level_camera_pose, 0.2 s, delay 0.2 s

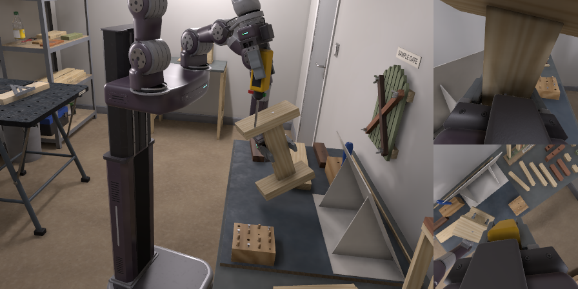R 139 216 973, 33 92 -20, -53 1 -85, 46. L 247 507 1107, 29 -3 -96, -88 38 -28, 74. Base. Camera 1572, 2 41 91, 100 -6 0
R535554493533592480447501415046 L562627527529497404412538472074 B500500500

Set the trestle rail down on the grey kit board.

R525555491530593477440500420036 L573623536560496420441566453064
